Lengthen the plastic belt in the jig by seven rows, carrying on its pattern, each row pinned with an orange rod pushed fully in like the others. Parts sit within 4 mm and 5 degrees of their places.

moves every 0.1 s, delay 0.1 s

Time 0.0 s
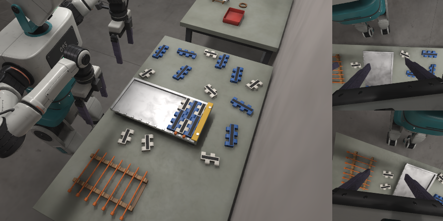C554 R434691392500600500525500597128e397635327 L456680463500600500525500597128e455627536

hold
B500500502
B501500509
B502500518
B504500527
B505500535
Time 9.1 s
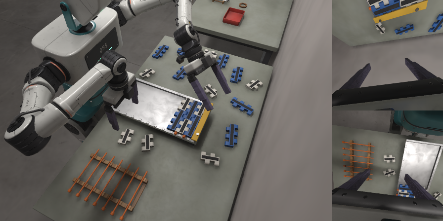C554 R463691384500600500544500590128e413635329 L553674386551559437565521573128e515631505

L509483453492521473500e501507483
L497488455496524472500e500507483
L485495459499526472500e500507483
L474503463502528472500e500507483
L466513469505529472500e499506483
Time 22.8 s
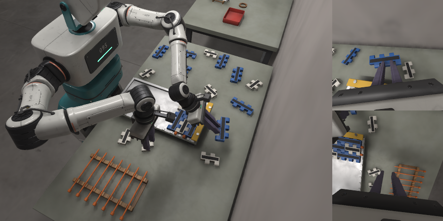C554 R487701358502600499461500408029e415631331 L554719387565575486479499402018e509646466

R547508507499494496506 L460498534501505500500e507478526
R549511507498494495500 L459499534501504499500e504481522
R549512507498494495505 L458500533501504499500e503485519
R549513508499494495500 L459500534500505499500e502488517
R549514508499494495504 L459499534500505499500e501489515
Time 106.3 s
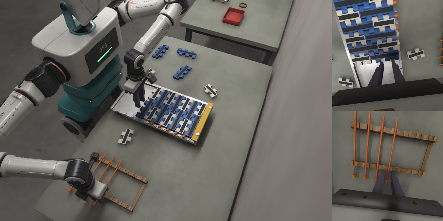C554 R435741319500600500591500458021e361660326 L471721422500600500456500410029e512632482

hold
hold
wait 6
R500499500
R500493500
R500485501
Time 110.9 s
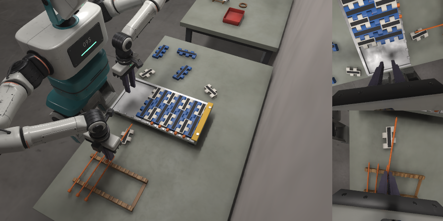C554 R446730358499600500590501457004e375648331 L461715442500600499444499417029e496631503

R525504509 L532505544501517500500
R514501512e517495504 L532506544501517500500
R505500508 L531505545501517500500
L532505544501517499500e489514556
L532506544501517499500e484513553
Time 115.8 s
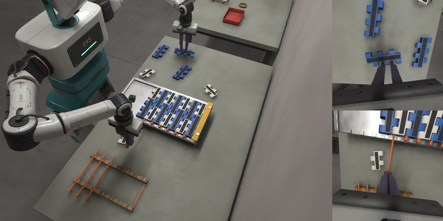C554 R463731378500600500590500457004e401645337 L526735533501600501402501522019e468660581

R515500530 L472491458499482501500
R515500530 L472492457499481501500
R514500530 L472492457499481501500
R514499528 L473492458499481501500e518492484
R511500522 L473493459500481501500e521489481
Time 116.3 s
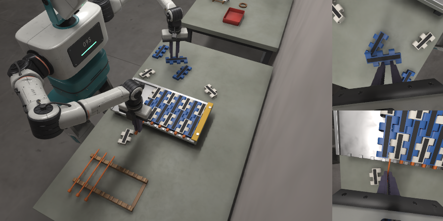C554 R471731395499600500590500457004e416643345 L510730509500600500401500486019e474658576

R508500516500500499515 L473492458500481500500
R504500508 L472492457499481500500
L472492458499481500500
R500500500 L472492458499481501500
L472492458499481501500e523487460
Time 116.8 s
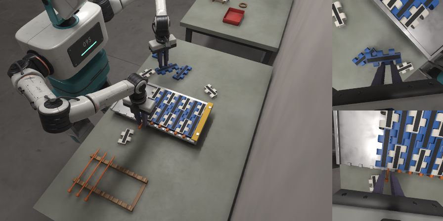C554 R474731401500600500590500457019e422643350 L495726486501600500412501452019e487653562

L473492458499481500500
R499500499 L473492458500481500500
R497500495 L472492458499481501500
R495500489 L473492458499482500500
R491500482 L473493459499482500500e507488448
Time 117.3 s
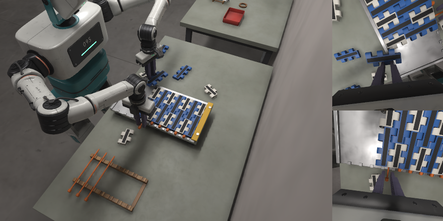C554 R473731399500600500590500457019e421643349 L480722462500600500435500424019e499646537

R489499479 L475496461499482500500e503488451
R491499481 L479503468499486500500
R493499487 L485508477499490501500
R497500493500500501500 L493510488500494501500
L498510496
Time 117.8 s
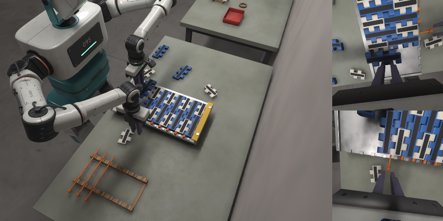C554 R468731390500600500590500457019e413644343 L469723445500600500457500410019e501643513

R500500500 L500506500
L500502501
hold
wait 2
R500500500500500500480 L502502500
L503504500500499500500
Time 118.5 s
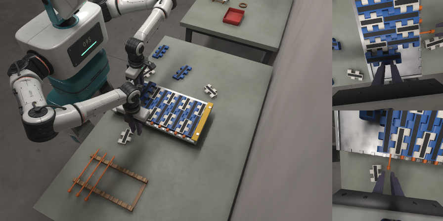C554 R468731390500600500590500457019e413644343 L469725445500600500457500410019e502644511

L503506500
L502506500
L501505499
L501503499
hold
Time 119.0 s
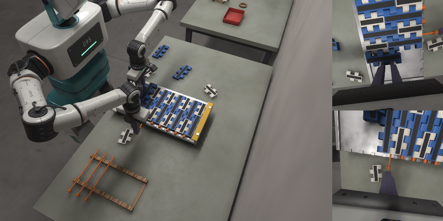C554 R468731390500600500590500457000e413644343 L470728445500600500458500409019e502646511

L500500499
L500501499
L500502500
L500505500
L500507500
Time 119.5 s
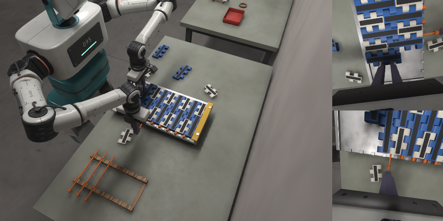C554 R468731390500600500590500457000e413644343 L471729444500600500458500409019e502647511

L500506500
L500504500499500499510
L500502500
L500501500500500500500
hold
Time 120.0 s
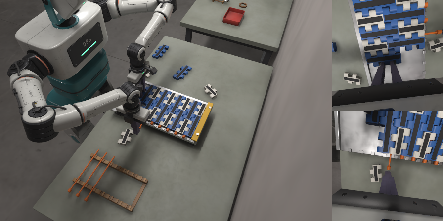C554 R468731390500600500590500457000e413644343 L471731444500600499458500409019e502648511

hold
hold
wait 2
L500492500
L502484500
L511479502500496500500
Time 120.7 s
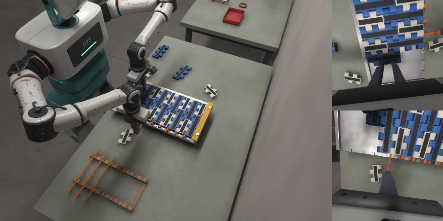C554 R468731390500600500590500457000e413644343 L471729444500600500458500409029e502647511

R501500501 L522479504500492500500
R503500506 L534487505500487500500
R506500512 L543496507500484500500
R509500517 L548501508500483500500
R510500521 L548503507500483500500
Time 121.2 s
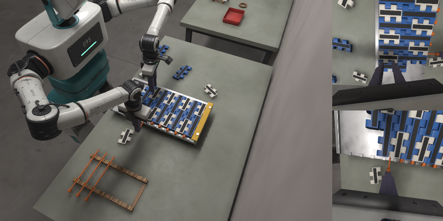C554 R470731393499600500590500457000e415644345 L488722447500600499479499402029e502645520

R509500519e515497512 L548504507501482500500e499501509
R507500514e511496510 L548503507501482500500
R504500508 L547502507500483499500
R502500504 L547503507500483499500
L548504507500483499500
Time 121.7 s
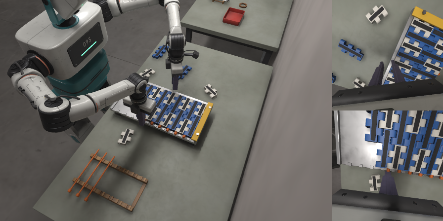C554 R474731401499600500590501457000e422643351 L514724452499600500512500401029e501646525

R499500499 L548504507500483499500
R497499493 L548504507500482499500
R494496488 L547504507500482499500
R494491491500503500500 L545505507500484499500
R495487497500507500510 L541507505500486499500
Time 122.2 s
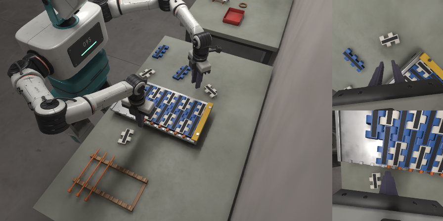C554 R472730398500600500590500457000e420643349 L540726456499600500545500410029e502650521

R493488499500512500507 L532511504500489498500
R491491499500515500508 L521514502500492498500
R490494499500517500500 L511512500500496499500
R490496499500518500510 L503510500
R489499499500518500500 L500506500
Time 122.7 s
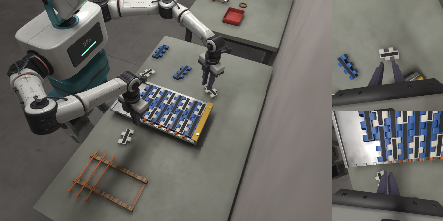C554 R468725397500600500576500435010e416639347 L553732458499600500558500418029e503655513

R490499499500517500500 L500502500
R490500499500517500500
R490501499500518501505e495495498
R490501499500518501500e495494499
R490501499500517500503
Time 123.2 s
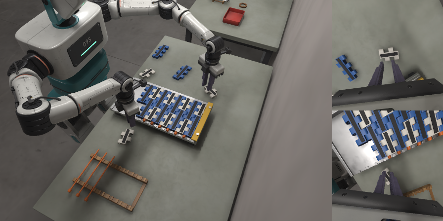C554 R462724397500600500549500413015e412637345 L553733458500600500558500418029e503656513

R490502499500517500500
R490502499500518500503
R490502499500518500500
R490502499500517500503
R490503499500517500500
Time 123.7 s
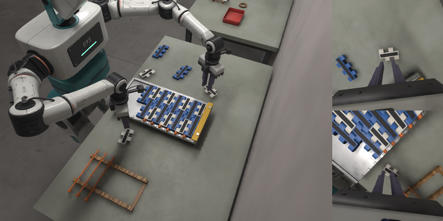C554 R457725396500600500517500401024e408636343 L553733458500600500558500418029e503656513

R490504499500518500503
R490505499500518500500
R490506499500517500500
R491509499500515500500e498499500
R493511499500513501500
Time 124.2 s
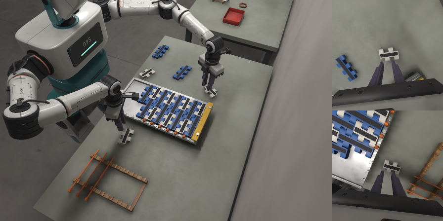C554 R451729395501600500481500402027e405636341 L553733458500600500558500418029e503656513

R496511500500507501500
R498510500500502500503
R499506500
hold
hold
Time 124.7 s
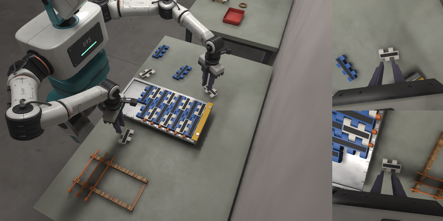C554 R449733395500600500474500403027e406637341 L553733458500600500558500418029e503656513

R501500500500500500503
hold
R500500500
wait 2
R500508499500499500500 L500508500
R500516499 L500516500500499500500
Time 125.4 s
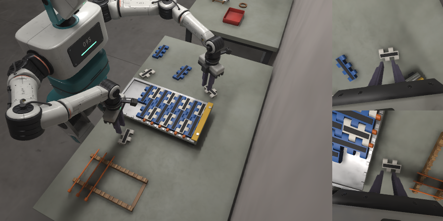C554 R450733395500600500474500403030e406637341 L553733458500600500558500418029e503656513

R501520500500499500500 L500520500
R501519500 L500520500
R499516500 L500516500
R500511500 L500510500
L500505499
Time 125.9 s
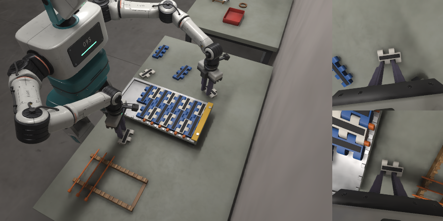C554 R450742395500600500476500403030e409643341 L553743458500600500558500419029e503660512

R500501500
L500500500
R500500500500500500470 L500500500500500500471
hold
hold
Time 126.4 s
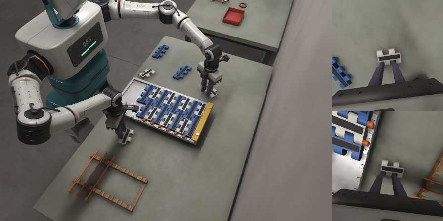C554 R450744395500600500476500403030e409643341 L553744458500600500558500419025e503661512

hold
hold
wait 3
R500492500
R500483501
R501473504500501500500
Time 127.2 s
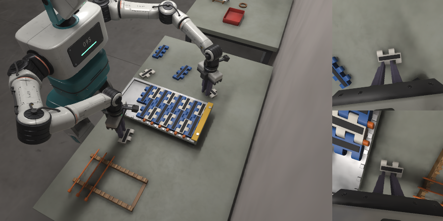C554 R450742395500600500476500403018e409643341 L553744458500600500558500419019e503661512

R503466510500502500500e499480506
R507465519500503500500e508478512
R511468528500504500500e517480517
R514476536500506500500e527484524
R515484542500508500500e532488529
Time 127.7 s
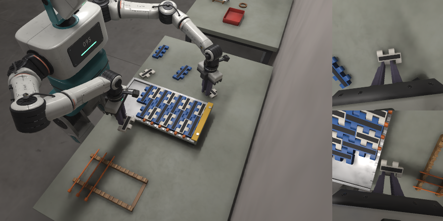C554 R454724405501600500470500405018e414631349 L553744458500600500558500419019e503661512

R516491544500508500500e533492532
R516495541501507500500e529495531
R512502532501505500500
R508508522501504500500
R504510512
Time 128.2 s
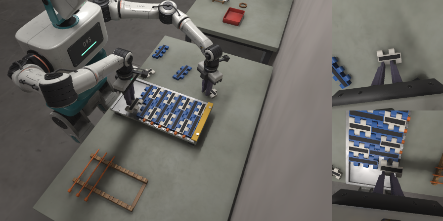C554 R460721425499600499459499409018e427629363 L553744458500600500558500419019e503661512

R501509504
R500506500
hold
hold
hold
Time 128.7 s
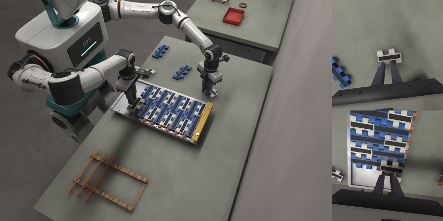C554 R461725428500600500457500410018e430631365 L553744458500600500558500419019e503661512

hold
R497502499500499500500
R494505499
R495508500
R499508501
R501505501
R502502500
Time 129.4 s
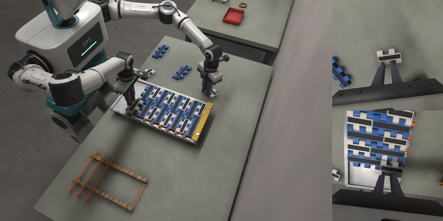C554 R460728428500600500458500409018e431632365 L553744458500600500558500419019e503661512

R503502499
R505503497
R506505497
R506506497
R503505499
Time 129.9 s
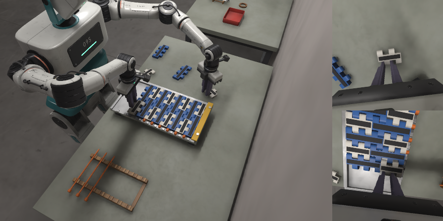C554 R462730427500600500458500409018e431633365 L553744458500600500558500419019e503661512

R501503500500500499511
R500502500
hold
hold
hold
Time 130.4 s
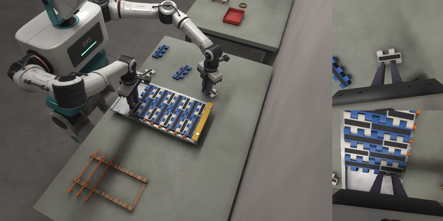C554 R463731427500600500458500409029e432634365 L553744458500600500558500419019e503661512

hold
R500492500 L499491500
R500484498500499500500 L497482500500501500500
R496478489500495500500 L490473501500504500500
R491478479500490500500 L482468501500507500500
R488485469500486500500 L470470500500510500500
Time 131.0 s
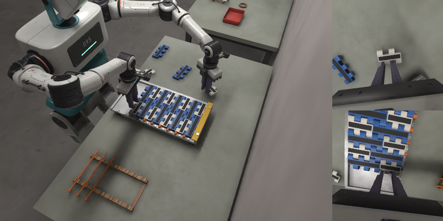C554 R462725425500600500461500408029e429632362 L551737458500600500556500417019e503657515

R486494462500484501497 L458478500500514501500e497482524
R485499459499483501500 L451486501500516501500
R485501459499482500500e467504474 L448491501501518501500
R485502459499482500500e465505476 L447494501501518501500
R485502459499482500500e463508477 L447495501500518502500
